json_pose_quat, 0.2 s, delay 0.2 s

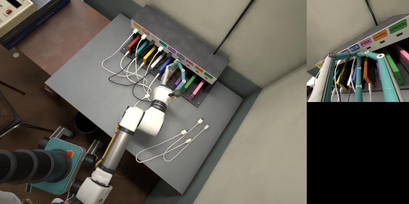R 607 -482 149, 99 -6 -10, -11 -47 -88, 0, tips 0 -7 198, 2 2 196, -5 7 198. Base. Camera 180 -464 841, 32 3 -95, 33 -94 8
{"arm": {"position": [0.607, -0.482, 0.149], "rotation": [0.326, -0.623, 0.400, -0.588], "gripper": 0.000, "thumb": [0.000, -0.007, 0.198], "index": [0.002, 0.002, 0.196], "middle": [-0.005, 0.007, 0.198]}, "base": [0.000, 0.000, 0.000]}

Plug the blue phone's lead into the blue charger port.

{"arm": {"position": [0.608, -0.484, 0.148], "rotation": [0.346, -0.636, 0.378, -0.576], "gripper": 0.035, "thumb": [0.000, 0.017, 0.188], "index": [-0.023, -0.013, 0.182], "middle": [0.025, -0.014, 0.181]}}
